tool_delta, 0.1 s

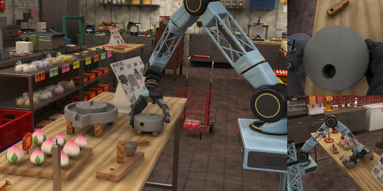R 38 484 1606, -6 72 -69, -96 16 25, 143, tips 0 -85 176, 30 72 178, 0 81 178, -30 79 178. Camera 539, 1 22 97, 100 -3 0

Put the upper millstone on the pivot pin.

R500499500500501500490t500511502i500497501m500496502r500495501
